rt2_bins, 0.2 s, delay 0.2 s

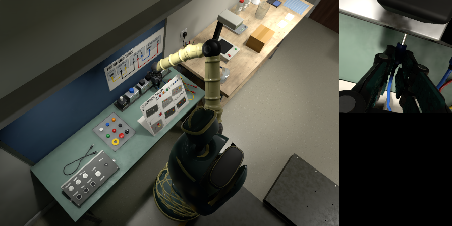R 662 -361 64, 0 1 -100, -6 -100 0, 13. Base. Camera -24 521 1603, 25 -42 -87, -78 -62 8

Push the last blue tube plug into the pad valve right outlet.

0 132 128 128 128 128 128 255 128 128 128
